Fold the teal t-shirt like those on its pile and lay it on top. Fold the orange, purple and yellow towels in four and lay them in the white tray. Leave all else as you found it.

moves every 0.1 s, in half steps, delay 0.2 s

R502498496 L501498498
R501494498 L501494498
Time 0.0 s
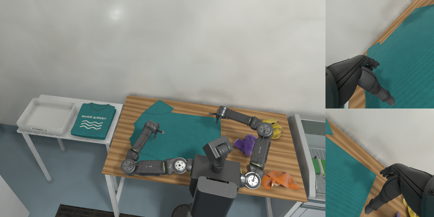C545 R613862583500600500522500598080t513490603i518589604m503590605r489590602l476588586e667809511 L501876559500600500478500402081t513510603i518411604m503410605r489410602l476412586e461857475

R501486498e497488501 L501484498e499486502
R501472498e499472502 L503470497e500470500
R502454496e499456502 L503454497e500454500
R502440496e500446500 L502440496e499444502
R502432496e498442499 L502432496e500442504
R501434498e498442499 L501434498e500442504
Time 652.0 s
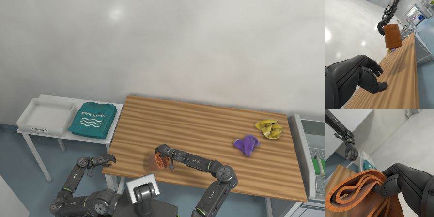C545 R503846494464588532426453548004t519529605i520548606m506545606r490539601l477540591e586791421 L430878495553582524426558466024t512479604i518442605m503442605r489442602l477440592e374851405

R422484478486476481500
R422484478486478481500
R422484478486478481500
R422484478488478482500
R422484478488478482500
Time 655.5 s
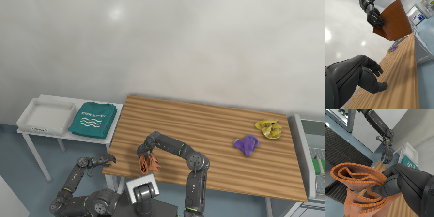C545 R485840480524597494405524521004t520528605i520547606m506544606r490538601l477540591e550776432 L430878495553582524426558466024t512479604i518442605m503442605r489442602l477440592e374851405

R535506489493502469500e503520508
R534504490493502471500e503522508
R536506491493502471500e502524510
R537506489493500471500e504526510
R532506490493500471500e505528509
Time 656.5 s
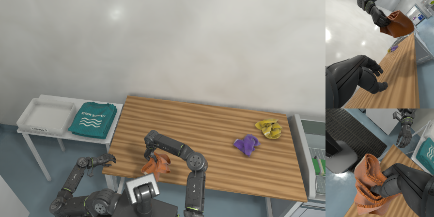C545 R499841477555582486420557519005t519527605i519546606m506543605r490538601l477540591e549782434 L430878495553582524426558466024t512479604i518442605m503442605r489442602l477440592e374851405

hold
hold
hold
hold
hold
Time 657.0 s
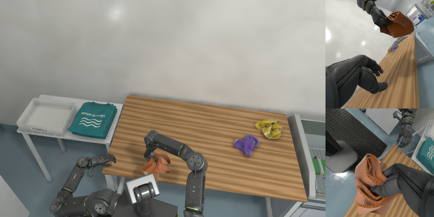C545 R499841477555582486420557519005t519527605i519546606m506543605r490538601l477540591e549782434 L430878495553582524426558466024t512479604i518442605m503442605r489442602l477440592e374851405

hold
hold
hold
hold
R501502503500508506500
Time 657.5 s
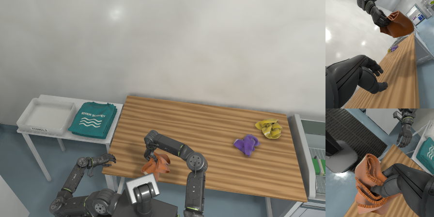C545 R499841477555582486420557519005t519527605i519546606m506543605r490538601l477540591e549782434 L430878495553582524426558466024t512479604i518442605m503442605r489442602l477440592e374851405

R504504510498514514500e525508497
R506504516498520521500e531504493
R508504518499522523500e529500493
R508504518499522523500e529500493
R508504518499522523500e534506492
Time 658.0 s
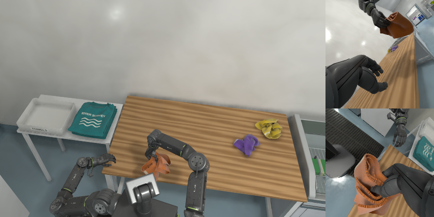C545 R500841479547586482417551525005t519528605i519547606m506543605r490538601l477540591e552782434 L430878495553582524426558466024t512479604i518442605m503442605r489442602l477440592e374851405

R508504518498522525500
R508504516500524526500
R510504517500524526500
R508504516500524526500
R508506518498522525500
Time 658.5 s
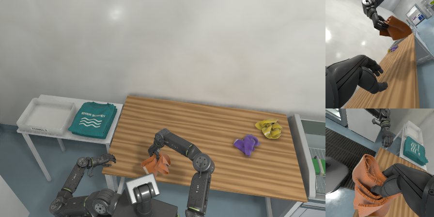C545 R501842483528593475415536538005t519528605i520547606m506544605r490538601l477540591e557782432 L430878495553582524426558466024t512479604i518442605m503442605r489442602l477440592e374851405

R508506518498522525500i497481491
R508506516499522523500l500499500
R508506516501524524500
R508504516501524524500i499480491
R508506516500522526500
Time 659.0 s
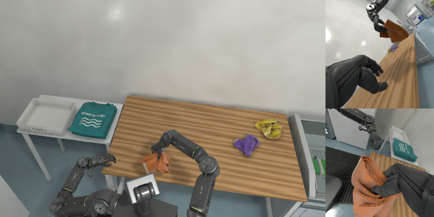C545 R503843487507596471417521551004t518528605i517548606m506544606r490538601l477540591e565786431 L430878495553582524426558466024t512479604i518442605m503442605r489442602l477440592e374851405

R508506516498522525500
R508506516498522525500
R508506516498524525500
R508506516500524526500
R507506514500524526500
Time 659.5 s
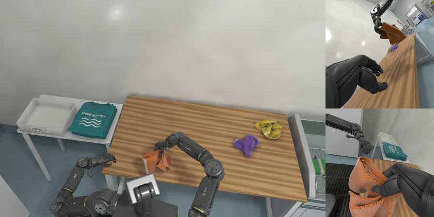C545 R505844491485595471423507564005t518529605i518548606m506544606r490538601l477540591e572791430 L430878495553582524426558466024t512479604i518442605m503442605r489442602l477440592e374851405

R507506514501522524500e528530490
R507506514499522523500e524524490
R506508516498522525500e518520492
R506508516498524525500e519518491
R508508516498524525500e519520491
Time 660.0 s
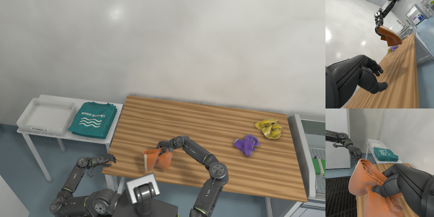C545 R506845494464590475434495575005t518529605i518548606m506545606r490539601l477540591e578796427 L430878495553582524426558466024t512479604i518442605m503442605r489442602l477440592e374851405

R509506515498524525500e518522492
R509506515501522524500e519524491
R507508514501522524500e516524494
R507508514501522524500e515530495
R506508516498524525500e516534494
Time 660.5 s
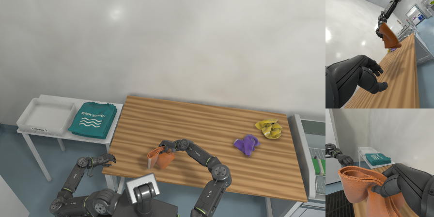C545 R508846498445582482449485585005t518529605i518548606m507545606r490539601l477540591e581797425 L430878495553582524426558466024t512479604i518442605m503442605r489442602l477440592e374851405

R507508514498524525500e516534494
R507508514498524525500e516540494
R505508513498524525500e516544492
R505508513498524525500
R507508514500522526500
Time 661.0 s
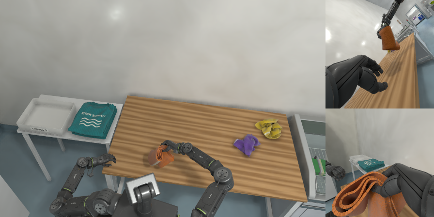C545 R509847502429570491467478592005t518529605i518549607m507545607r490540602l477540591e585801424 L430878495553582524426558466024t512479604i518442605m503442605r489442602l477440592e374851405

R506508516500522526500
R506508516500522526500
R505508515498524525500
R504508512499522523500
R501506507499516517500
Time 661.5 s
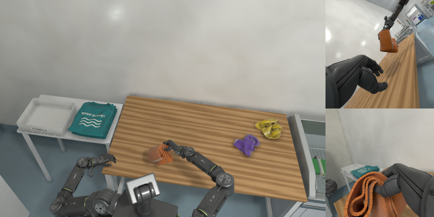C545 R511848506417556503486475596005t517530605i518549607m507546607r490540602l477540591e588811422 L430878495553582524426558466024t512479604i518442605m503442605r489442602l477440592e374851405

hold
R498500499
hold
hold
hold
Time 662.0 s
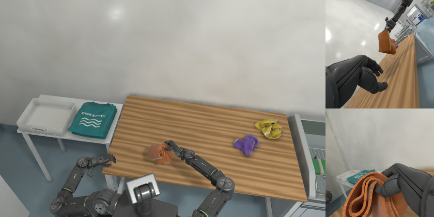C545 R511849508413548510496474597005t517530605i518549607m507546607r490540602l477540591e589819420 L430878495553582524426558466024t512479604i518442605m503442605r489442602l477440592e374851405

hold
hold
hold
hold
hold
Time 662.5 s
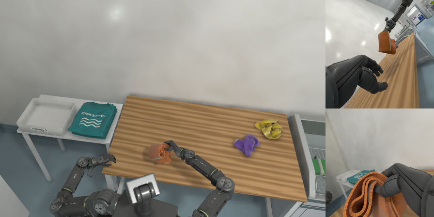C545 R511849508413548510496474597005t517530605i518549607m507546607r490540602l477540591e589819420 L430878495553582524426558466024t512479604i518442605m503442605r489442602l477440592e374851405

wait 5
B503502503
B511509512
B523519525
R491506507 B533528536
B539533542
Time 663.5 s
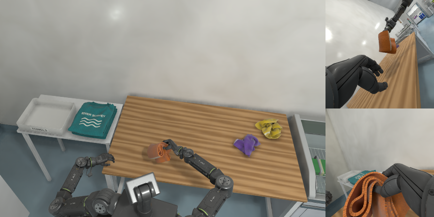C545 R507848511413548508494474596005t517530605i518549607m507546607r490540602l477540591e587819424 L426877496552582525426558465024t512479604i518442605m503442605r489442602l477440592e373851406

L497506503 B538535544
B533530538
B525521527
B513509513
hold
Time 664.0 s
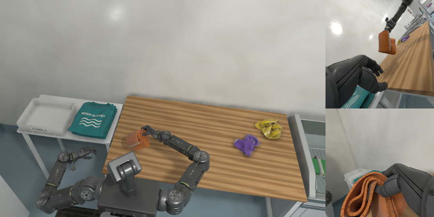C545 R471849538413549494480475595005t517530605i518549607m507546607r490540602l477540591e567820461 L394879511548581532433558454024t512479604i518442605m503442605r489442602l477440592e357851413

hold
hold
hold
hold
hold
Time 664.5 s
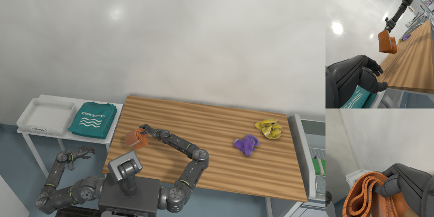C545 R471848538413548494479474594005t517530605i518549607m507546607r490540602l477540591e564820467 L393877510547582533433558453024t512479604i518442605m503442605r489442602l477440592e355851414

hold
hold
hold
hold
hold
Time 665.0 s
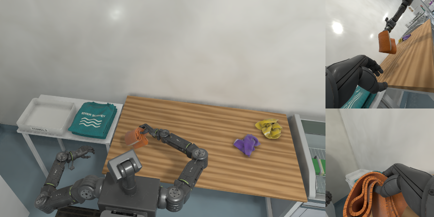C545 R470849539413548494479474594005t517530605i518549607m507546607r490540602l477540591e563820467 L393878511547582533433558453024t512479604i518442605m503442605r489442602l477440592e355851415

hold
hold
hold
R503500497
R511502494498502499500
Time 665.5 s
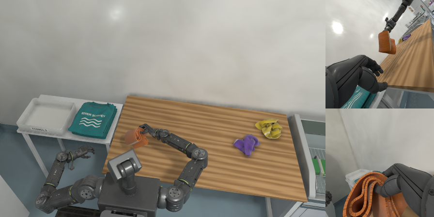C545 R470849539413548494479474594005t517530605i518549607m507546607r490540602l477540591e563820467 L393878511548582533433558453024t512479604i518442605m503442605r489442602l477440592e355851415

R528504486496508500500
R554508475493516501500
R584514459491524501500
R612520445487532501500
R633524430484538502500e602508400
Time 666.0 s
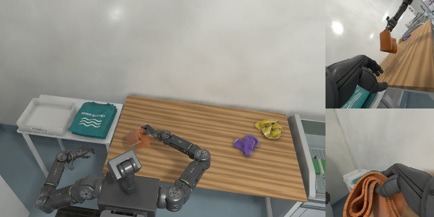C545 R475850537412548497484477596005t517530605i518549607m507546607r490540602l477540591e567819465 L393878511548582533433558453024t512479604i518442605m503442605r489442602l477440592e355851415

R643530412481540503500e606536371
R637534399480534502500e599554351
R620532394480526502500e579556351
R594526398484518502500e557546363
R572520404488510504500e542530379
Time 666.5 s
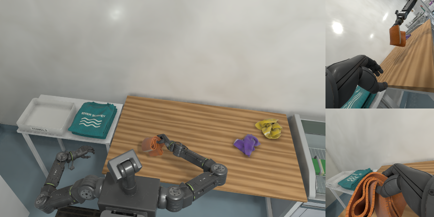C545 R501854523413547515510488599005t516530605i518549607m507546607r490540602l477540591e587823444 L393878511548582533433558453024t512479604i518442605m503442605r489442602l477440592e355851415

R556516408488504502500e532514392
R543514412490500502500e525502404
R531512415490498502500e521488418
R523510425493496501500e517480433
R513506443495496502500
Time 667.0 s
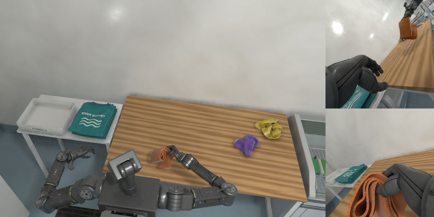C545 R515858504413547516516497599005t516530605i519549607m507546607r490541602l477540591e596830419 L393878511548582533433558453024t512479604i518442605m503442605r489442602l477440592e355851415

R506504464
hold
hold
hold
hold
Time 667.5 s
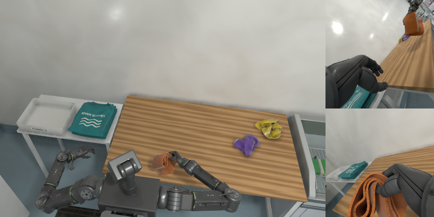C545 R517859495413547513514500599005t516530605i519549607m507546607r490541602l477540591e598827409 L393878511548582533433558453024t512479604i518442605m503442605r489442602l477440592e355851415

hold
hold
hold
R503502499
hold
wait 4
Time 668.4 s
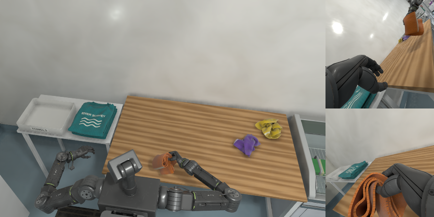C545 R518859495413547513514500599005t516530605i519549607m507546607r490541602l477540591e598827409 L393878511547582533433558453024t512479604i518442605m503442605r489442602l477440592e355851415

R499510497
R500522496
R500530496
R500532496
R500534496
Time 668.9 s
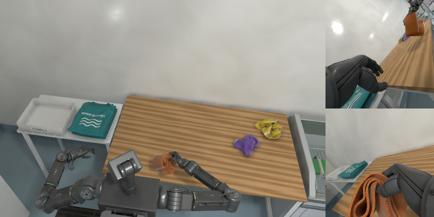C545 R518860495413547513514500599005t516530605i519549607m507546607r490541602l477540591e598827409 L393878511548582533433558453024t512479604i518442605m503442605r489442602l477440592e355851415

R501532498
R502532505496500500500
R503528514491500501500
R503526523489500500500
R504526526488500502500
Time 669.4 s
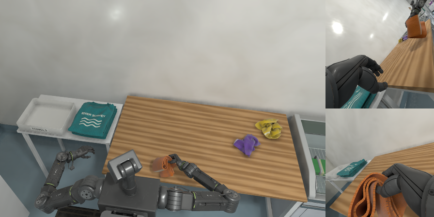C545 R518867496413547512514501599005t516530605i519549607m507546607r490541602l477540591e598830410 L393878511547582533433558453024t512479604i518442605m503442605r489442602l477440592e355851415

R506526526488500502500
R506526526488500502500
R506526528488500502500
R506528528487500501500
R506528528482500501500
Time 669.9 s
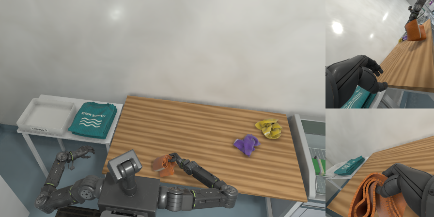C545 R518872501412547508514509599005t516529605i519549607m507546607r490541602l477540591e596830416 L393878511547582533433558453024t512479604i518442605m503442605r489442602l477440592e355851415

R506528528478500500500
R505526530477500499500
R507528531477500499500
R507528531475498498500
R505528530475498498500
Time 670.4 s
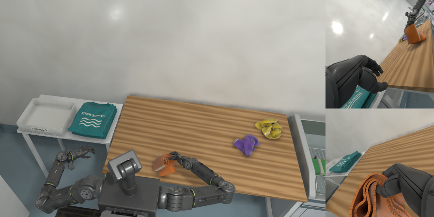C545 R519878507412547501513522597005t515529605i519548607m507546607r490541602l477540591e594832423 L393878511547582533433558453024t512479604i518442605m503442605r489442602l477440592e355851415

R505528530475498498500e482504542
R505528530475500498500
R505528530475500498500
R506528528475498498500
R506526526475498498500
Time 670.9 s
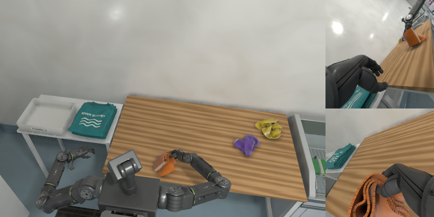C545 R520883513412547492513539591005t515529605i519548606m507546607r490541602l477540591e591835431 L393878511547582533433558453024t512479604i518442605m503442605r489442602l477440592e355851415

R505524524474498500500
R502522520473498502500
R503522519473498502500
R503522519474498500500
R504524517474498500500
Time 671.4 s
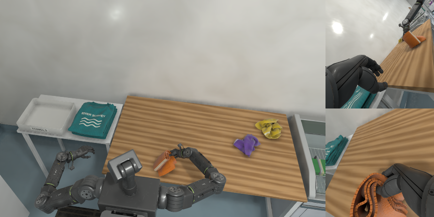C545 R521888518412545482511555583005t515529605i519548606m507546607r490541602l477540591e586837439 L393878511547582533433558453024t512479604i518442605m503442605r489442602l477440592e355851415

R504524517472498499500
R503522519471498501500
R503522519473498502500
R501522518473498502500
R501520513474498500500
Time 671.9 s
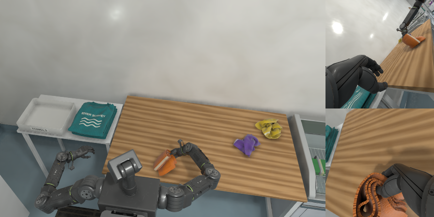C545 R521892522413540472510570571005t514529605i519548606m507546607r490541602l477540591e579839446 L393878511547582533433558453024t512479604i518442605m503442605r489442602l477440592e355851415

R501514507476500501500
R502510505475500503500
R501508503475500503500
R501508503475500503500
R499508502477500503500
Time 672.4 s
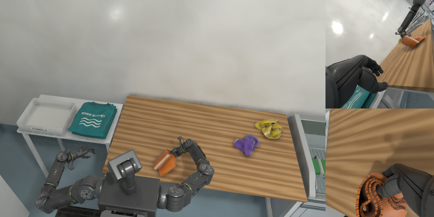C545 R522895524412533465508582557005t514529605i519548606m507546607r490541602l477540591e572840454 L393878511547582533433558453024t512479604i518442605m503442605r489442602l477440592e355851415

R500504500484500502500
hold
hold
hold
R503502499
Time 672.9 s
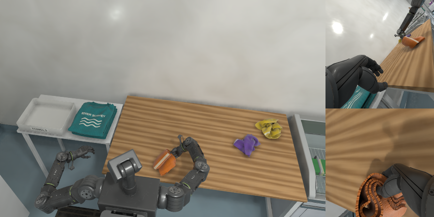C545 R522896525412527461507588547005t514529605i519548606m507546607r490541602l477540591e566840458 L393878511548582533433558453024t512479604i518442605m503442605r489442602l477440592e355851415

hold
hold
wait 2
R502502501
R502504505
R502506510
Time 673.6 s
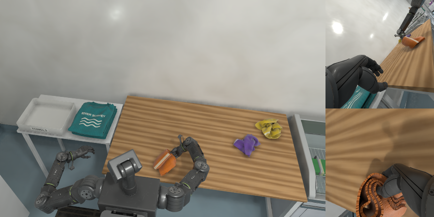C545 R522896525412527461507588547005t514529605i519548606m507546607r490541602l477540591e565840459 L393878511548582533433558453024t512479604i518442605m503442605r489442602l477440592e355851415

R502508512
hold
hold
hold
hold
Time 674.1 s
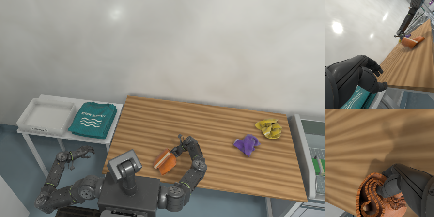C545 R522897527412527461507588547005t514529605i519548606m507546607r490541602l477540591e562841461 L393878511548582533433558453024t512479604i518442605m503442605r489442602l477440592e355851415

hold
hold
hold
R503500499
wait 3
R502500501t503535483r501496498l500501501
R502498501502500501500t501523490i498490495m497495496r500504500l497507502
R501496503t499499498i499509499m497511499r499514501l497520502
R503494503t499483499i499520499m498520499r500523500l500529500
R503494503502500501500t499478499i500519499m499518499r500525499
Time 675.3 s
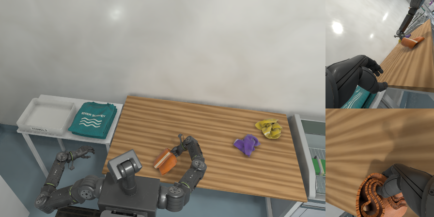C545 R522897528412527461507588547006t514529605i518548606m505547607r490544603l476543593e562840461 L393878511548582533433558453024t512479604i518442605m503442605r489442602l477440592e355851415

R503494503t499478500i500517499m499514499
R503494503503500499500t500490500i500507500m499508500r500509499l502506499
R503494503503500499500t500498500m500504500r500502500
R504494502
R504494502504500500500i500499500
